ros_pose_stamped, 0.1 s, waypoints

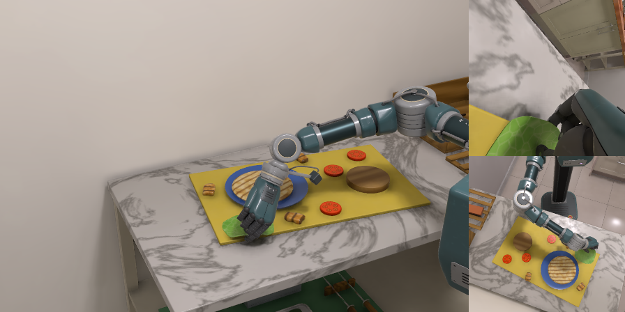R 587 96 20, 45 24 -86, -66 74 -14, 3, tips 13 34 123, 15 61 125, 7 44 67, -10 41 60, -22 41 54. Base. Camera -253 973 920, 62 -61 -49, -71 -70 -1
pose: {position: {x: 0.5869, y: 0.0955, z: 0.0202}, orientation: {x: -0.358, y: 0.895, z: 0.027, w: 0.264}}
gripper: {position: 0.0033}
thumb: {thumb_x: 0.0126, thumb_y: 0.0342, thumb_z: 0.1231}
index: {index_x: 0.0154, index_y: 0.0613, index_z: 0.1250}
middle: {middle_x: 0.0068, middle_y: 0.0437, middle_z: 0.0666}
ring: {ring_x: -0.0098, ring_y: 0.0410, ring_z: 0.0598}
little: {little_x: -0.0217, little_y: 0.0408, little_z: 0.0540}
base: {forward: 0.0000, left: 0.0000, turn_left: 0.000}

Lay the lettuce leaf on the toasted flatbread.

pose: {position: {x: 0.5898, y: 0.0921, z: 0.0211}, orientation: {x: -0.342, y: 0.904, z: 0.091, w: 0.240}}
gripper: {position: 0.0000}
thumb: {thumb_x: 0.0156, thumb_y: 0.0397, thumb_z: 0.1222}
index: {index_x: 0.0164, index_y: 0.0552, index_z: 0.1231}
middle: {middle_x: 0.0067, middle_y: 0.0438, middle_z: 0.0665}
ring: {ring_x: -0.0100, ring_y: 0.0401, ring_z: 0.0605}
little: {little_x: -0.0212, little_y: 0.0405, little_z: 0.0543}
base: {forward: -0.0001, left: 0.0001, turn_left: 0.000}
